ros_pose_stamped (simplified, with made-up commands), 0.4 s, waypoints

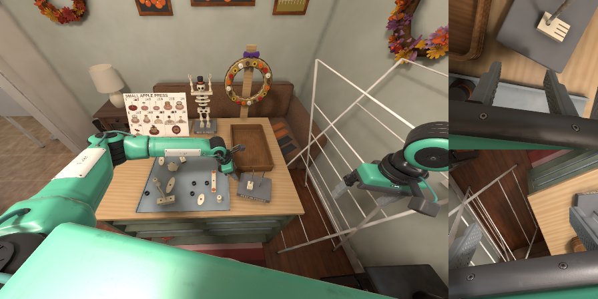R 389 -324 345, 0 0 -100, 0 100 0, 110. L 565 42 112, 10 -39 -92, -97 -24 0, 53. Base. Head 11 47. Camera 133 14 747, 67 13 -73, 19 -98 0
right_pose: {position: {x: 0.3887, y: -0.3241, z: 0.3447}, orientation: {x: 0.001, y: -1.000, z: -0.001, w: 0.001}}
right_gripper: {position: 0.1100}
left_pose: {position: {x: 0.5654, y: 0.0422, z: 0.1122}, orientation: {x: 0.772, y: -0.602, z: 0.162, w: 0.125}}
left_gripper: {position: 0.0533}
base: {forward: 0.0000, left: 0.0000, turn_left: 0.000}
head: {pan: 0.188, tilt: 0.820}

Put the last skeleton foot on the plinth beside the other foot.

right_pose: {position: {x: 0.3887, y: -0.3241, z: 0.3447}, orientation: {x: 0.000, y: -1.000, z: -0.001, w: 0.001}}
left_pose: {position: {x: 0.5908, y: 0.1242, z: 0.1066}, orientation: {x: 0.885, y: -0.414, z: 0.193, w: 0.089}}
head: {pan: 0.187, tilt: 0.820}
